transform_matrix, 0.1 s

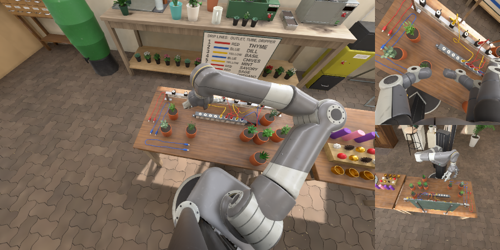R 380 398 322, 32 24 -92, 80 -59 13, 24, tips 0 -25 158, 30 121 160, 0 22 160, -30 124 157. Base. Head 35 61. Camera -6 195 858, 40 28 -87, 57 -82 0
matrix: 0.507 0.801 0.320 0.380 0.774 -0.586 0.240 0.398 0.380 0.126 -0.917 0.322; gripper: 0.024; thumb: 0.000 -0.025 0.158; index: 0.030 0.121 0.160; middle: 0.000 0.022 0.160; ring: -0.030 0.124 0.157
base: 0.000 0.000 0.000
head: 0.612 1.061

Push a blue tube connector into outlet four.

matrix: 0.419 0.870 0.259 0.362 0.851 -0.476 0.223 0.386 0.317 0.127 -0.940 0.325; index: 0.030 0.125 0.156; middle: 0.000 0.023 0.160
